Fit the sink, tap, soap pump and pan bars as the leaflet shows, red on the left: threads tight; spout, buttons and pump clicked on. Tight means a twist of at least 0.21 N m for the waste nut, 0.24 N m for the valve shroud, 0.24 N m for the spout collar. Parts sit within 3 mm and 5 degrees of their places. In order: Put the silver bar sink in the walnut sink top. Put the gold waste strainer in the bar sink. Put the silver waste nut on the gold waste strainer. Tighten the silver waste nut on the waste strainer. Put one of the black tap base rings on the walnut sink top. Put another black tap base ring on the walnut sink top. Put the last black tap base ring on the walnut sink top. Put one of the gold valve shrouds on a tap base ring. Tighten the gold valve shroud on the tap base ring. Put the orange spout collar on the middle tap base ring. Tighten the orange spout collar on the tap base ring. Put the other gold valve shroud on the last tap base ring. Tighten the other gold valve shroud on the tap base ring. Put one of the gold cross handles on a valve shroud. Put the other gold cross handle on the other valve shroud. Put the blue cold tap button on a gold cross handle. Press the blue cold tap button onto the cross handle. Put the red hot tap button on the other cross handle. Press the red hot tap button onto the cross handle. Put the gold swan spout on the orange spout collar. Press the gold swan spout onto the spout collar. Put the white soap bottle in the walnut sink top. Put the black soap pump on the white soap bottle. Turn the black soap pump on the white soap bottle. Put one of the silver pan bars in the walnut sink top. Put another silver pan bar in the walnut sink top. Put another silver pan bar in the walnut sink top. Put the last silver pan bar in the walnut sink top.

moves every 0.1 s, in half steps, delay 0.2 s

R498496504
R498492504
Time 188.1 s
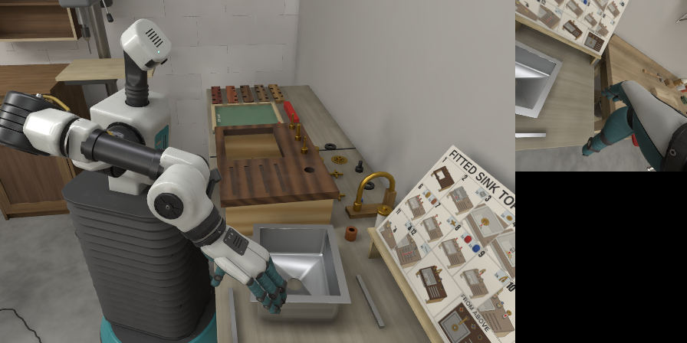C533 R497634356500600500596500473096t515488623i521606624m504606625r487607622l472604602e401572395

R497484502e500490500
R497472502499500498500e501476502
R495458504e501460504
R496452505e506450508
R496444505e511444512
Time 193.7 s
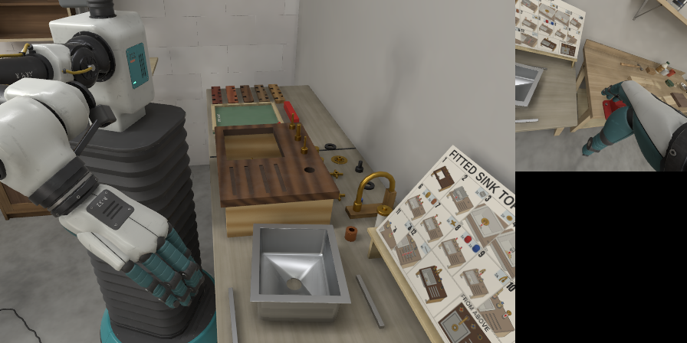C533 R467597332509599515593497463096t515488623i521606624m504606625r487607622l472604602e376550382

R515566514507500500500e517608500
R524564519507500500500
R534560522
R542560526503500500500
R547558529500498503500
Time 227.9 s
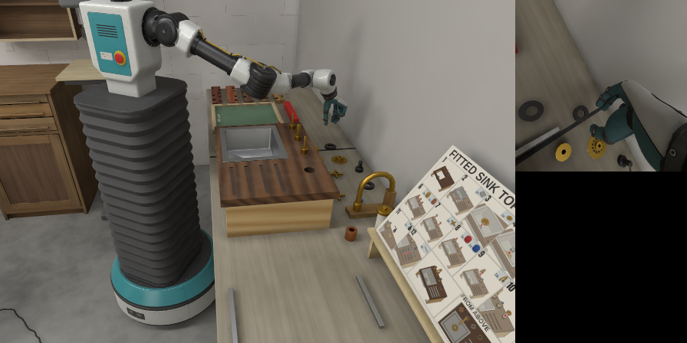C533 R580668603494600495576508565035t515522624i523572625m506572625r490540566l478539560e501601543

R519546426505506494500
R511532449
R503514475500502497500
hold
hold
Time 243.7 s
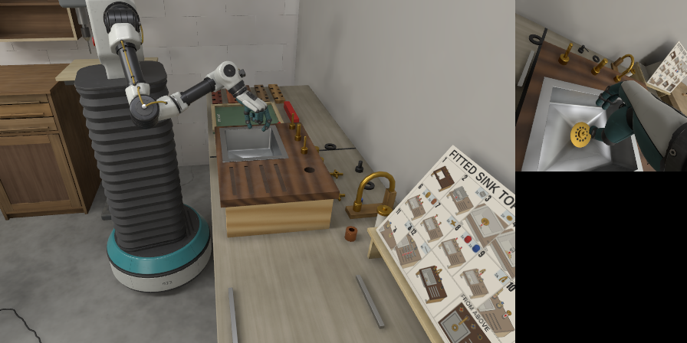C533 R502649560502600497595497470040t515519624i524574625m507575625r490541564l478539558e405627537

R568498619501472502500r500499501
R567498618501472502500
R565500616501472502500r500500501
R565506616501472502500
R560528610500474500500
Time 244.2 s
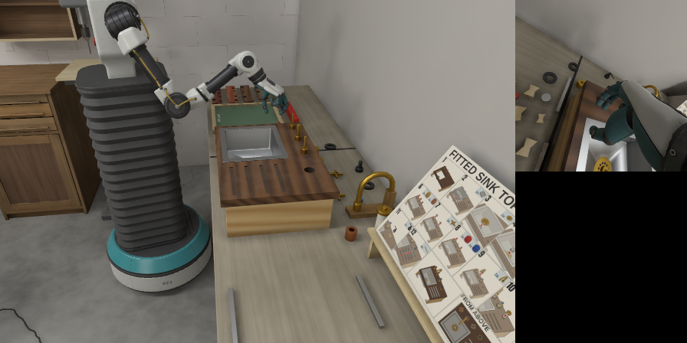C533 R519646589501600499600499493040t515519624i524574625m507575625r490540565l479539559e424637577

R553556600502478499500
R538590574502484499500
R524612545502490499500
R509624518
R501618504
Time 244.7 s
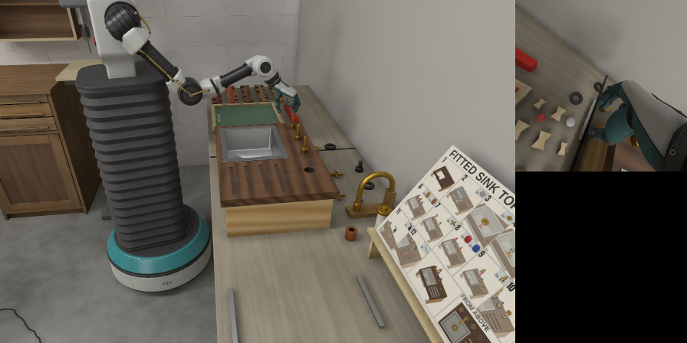C533 R532660613499600499599501512040t515519624i524574625m507575625r490541566l479539559e432631599

R496594498
R495566496
R496532498
R497512500
hold
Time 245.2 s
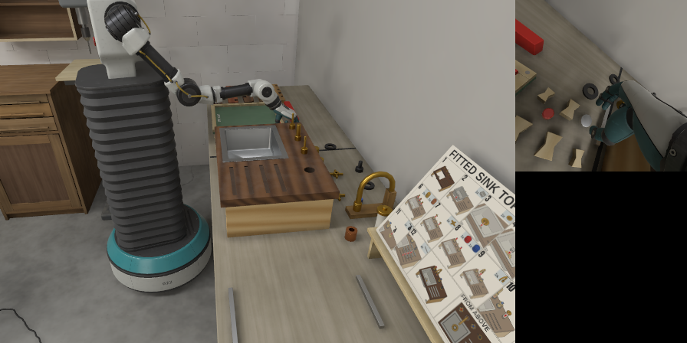C533 R533683615500600500599500513040t515519624i524574625m507575625r490541566l479539559e430632600

hold
hold
hold
R497496500
R496494498
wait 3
R497518502
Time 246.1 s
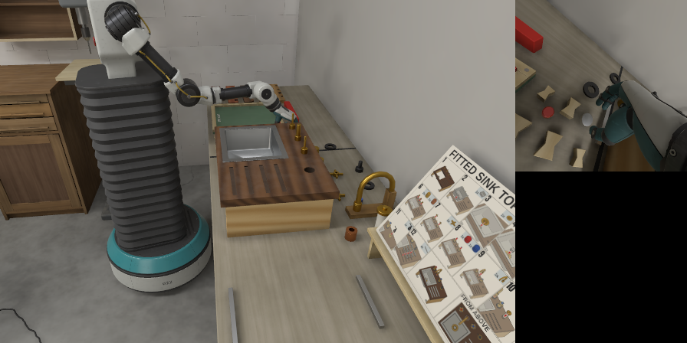C533 R533684614500600500599500513040t515519624i524574625m507575625r490541566l479539559e430633600

R497540502
R495550504
R497542502
R497532502
R498524501
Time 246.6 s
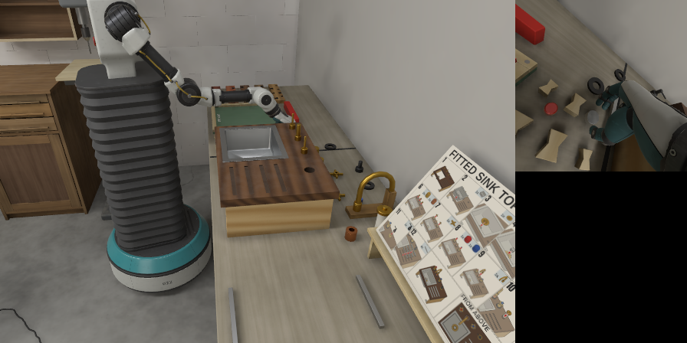C533 R533692614500600500599500513040t515519624i524574625m507575625r490541566l479539559e430632600

R498512501
hold
hold
R496496501500498500500
hold
R497496500
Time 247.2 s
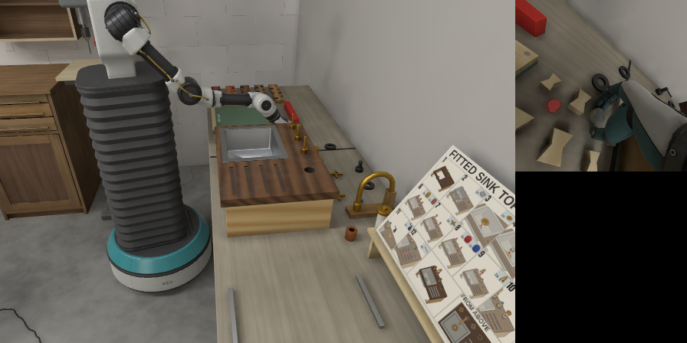C533 R533696614500600500599500513040t515519624i524574625m507575625r490541566l479539559e431631601

hold
Rt500505500i500496500m500495500
hold
Rt500505500i500496500m500495500
Rt500504500i500496500m500495500
Rt500504500i500496500m500495500
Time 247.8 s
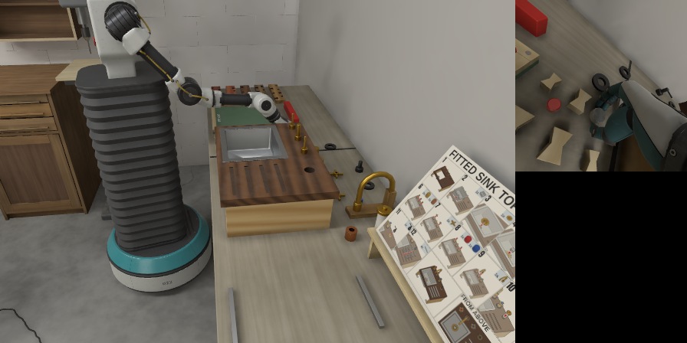C533 R533696614500600500599500514034t515522624i524571625m507571625r490541566l479539559e431632601

Rt500504500i500496500m500495500
Rt500499500i500496500m500494500
Rt500503499i499500500m500498499
Rt501510497i499498499m500497498r500500498l500500499
Rt502518495i499495498m499495497r500500497l500500497
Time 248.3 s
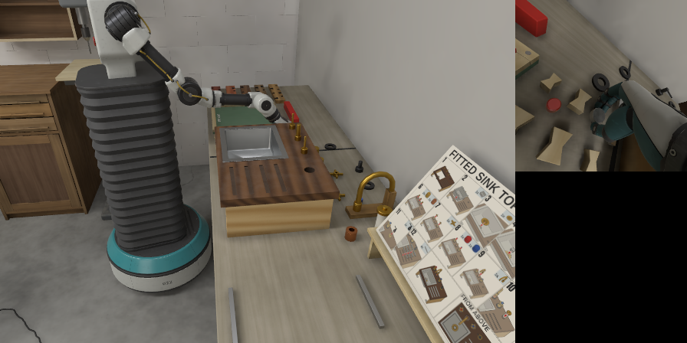C533 R533696614500600500599500514025t515525625i524566625m507565626r490541566l479539559e431632601

Rt501518495i499493498m499493497l501500497
Rt501515496m499492497r500500497
Ri499492498m500492497r500500497l501501498
Rl500500498
Rr500500497l500500498
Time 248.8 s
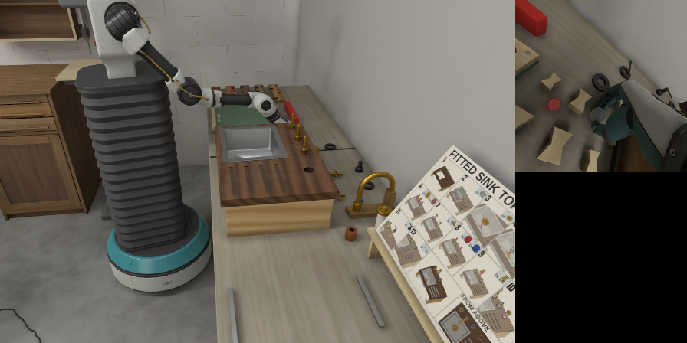C533 R533696614500600500599500514022t515529624i524567625m506565625r490540563l479539557e431632601

R498494501l500500498
R498484501
R497468500500496500500r500501497l500501498
R491450494500486500500
R484432489500474500500
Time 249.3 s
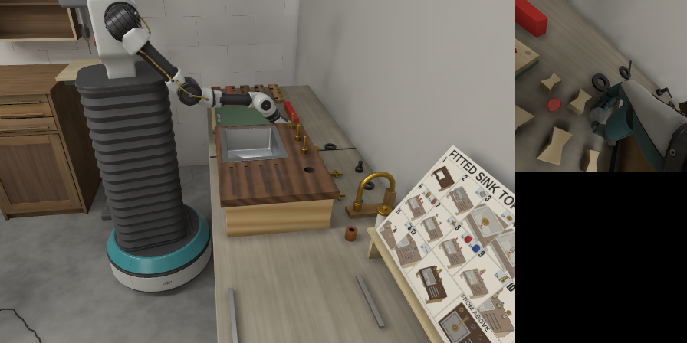C533 R533696614500600500599500514022t515528624i524567625m506565625r490540559l479540553e431632601

R477410483500456500500
R470394477500442500500t500515496r500501499l500501499
R465384477500432500500
R462382476501430502500
R465386477501432502500
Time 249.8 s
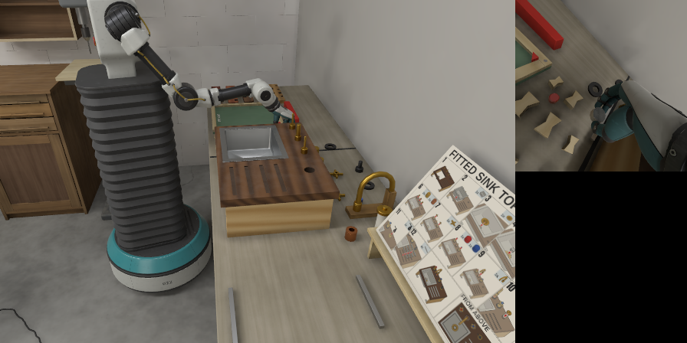C533 R529679611500600500592500539022t515528624i524566625m506565625r490541557l478541552e429635592

R469394479501438502500
R476416485501452502500
R482440489501466502500
R489466496501482502500
hold
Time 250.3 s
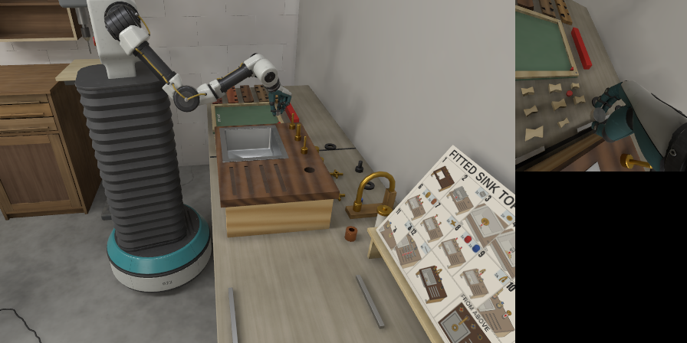C533 R522654605500600500559500580022t514528624i524566625m506565625r490542556l478542551e434630577

hold
hold
hold
B498496500
B494490500
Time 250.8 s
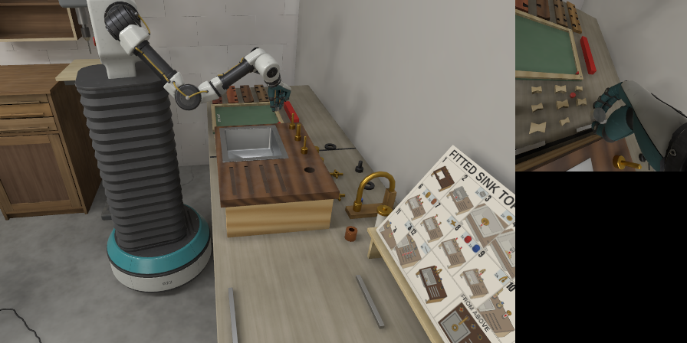C533 R520650605499600500553500585022t514528624i524566625m506565625r490542556l478542551e436628575

B490484499
B486478499
B482472499
B480468499
R497496500 B479466498
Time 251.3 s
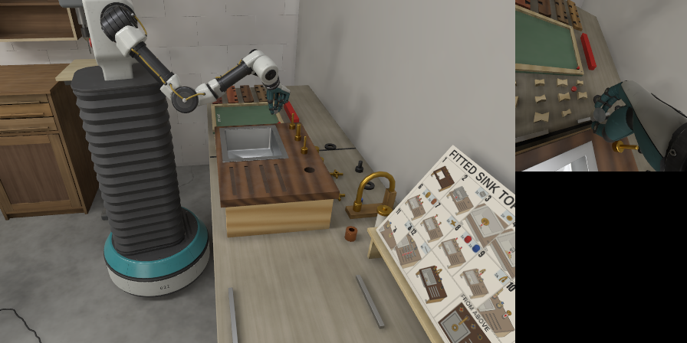C533 R519650597499600500553500585022t514528624i524566625m506565625r490542556l478542551e434628567

B478464498
B478464499
B479466499
B481470499
B484474499
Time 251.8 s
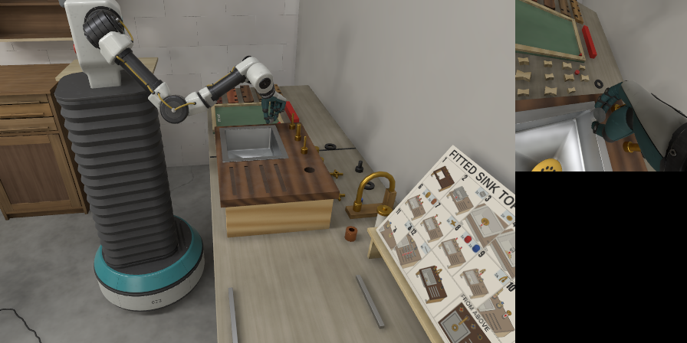C533 R513650573499600500553500585022t514528624i524566625m506565625r490542556l478542551e429628546

B487479499
B491486499
B495492499
hold
hold
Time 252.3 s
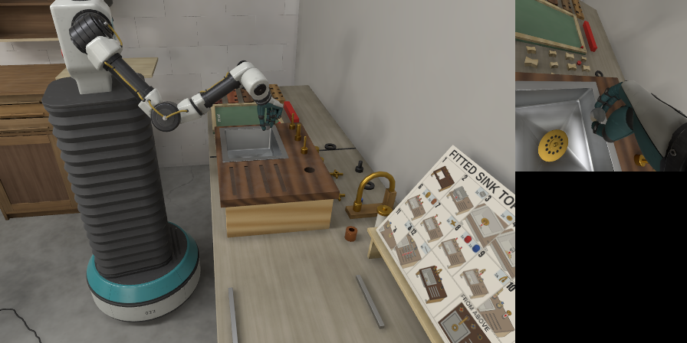C533 R510650559499600500554500584022t514528624i524566625m506565625r490542556l478542551e425628531

Rt502514496r499501500
hold
hold
hold
hold
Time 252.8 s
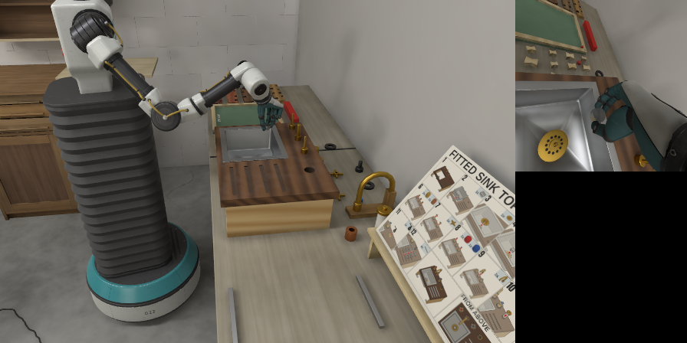C533 R510650559499600500554500584022t515528624i524566625m506565625r490543556l478542551e425628530

hold
hold
R490502497500488500500
R483510490500472500500
R473520481500454500500
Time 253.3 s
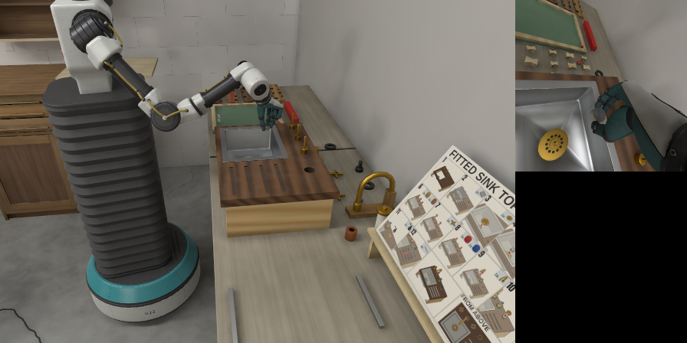C533 R510650559499600500553500585022t515528624i524566625m506565625r490543556l478542551e425628530

R466524478500442500500
R462528476502434499500
R460530477502430499500
R460534477500430500500
R463540478500436500500
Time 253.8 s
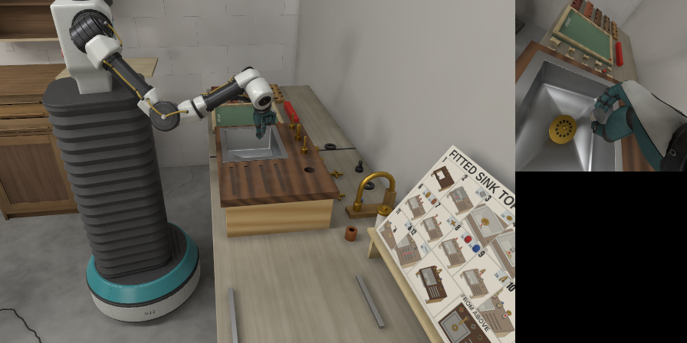C533 R503657554500600500512500599022t515528624i524566625m506565625r490543556l478542551e426625525

R472550483500452500500
R481558492500470500500
R490554497500486500500
R494544499
R497524500
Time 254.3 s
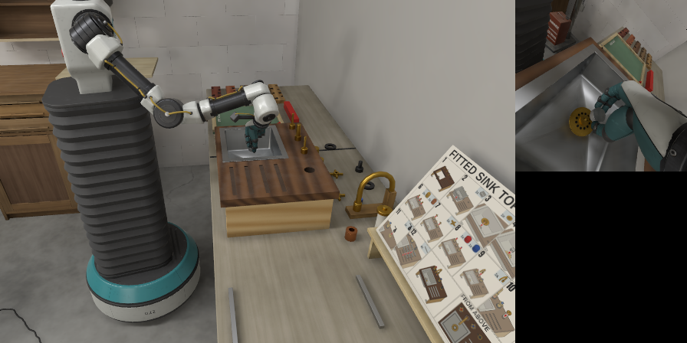C533 R497669550500600501470499596022t515528624i524566625m506565625r490543556l478542551e429624528

hold
hold
hold
R497498502
R500502503498500501500
R500506503
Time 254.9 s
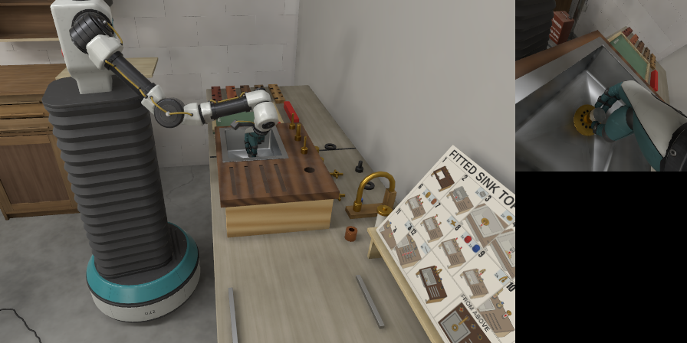C533 R496674549500600501470499595022t515528624i524566625m506565625r490543556l478542551e429624529

R500508503
R496510501t500514497
R496508501
R496506501
hold
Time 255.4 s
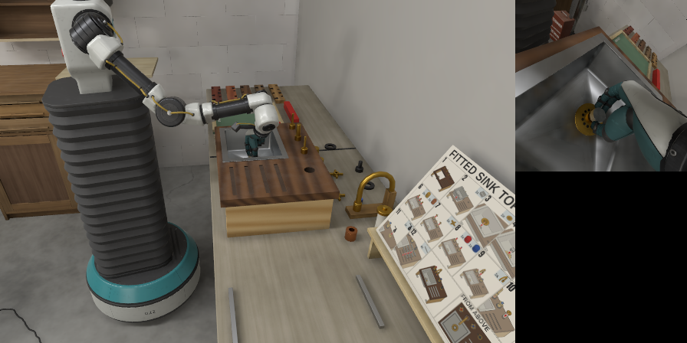C533 R497677550499600500470500595022t515528624i524566625m506564625r490543556l478542551e429624531

R498496501
hold
hold
hold
hold
hold
